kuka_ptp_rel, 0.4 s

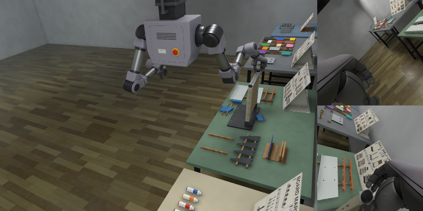R joints 22 10 89 -11 -81 34, 579 -401 340, 0 0 -100, 80 -60 0, 36, tips 15 22 124, 23 72 125, 5 72 126, -11 40 66, -27 37 59. L joints -32 10 132 1 -49 1, 350 306 295, 26 10 -96, -96 12 -24, 25, tips 15 -27 124, 22 -67 125, 5 -66 125, -11 -40 66, -27 -38 59. Torso joints 642. Base. Camera -1293 -675 1095, 73 47 -49, 49 -87 -10

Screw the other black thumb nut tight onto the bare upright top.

R: PTP_REL {A1 -0.42, A2 12.43, A3 1.21, A4 38.63, A5 3.55, A6 -41.58}
R: GRIP(35.8)
L: PTP_REL {A1 0.00, A2 0.05, A3 0.00, A4 0.00, A5 0.00, A6 0.04}
L: GRIP(24.8)
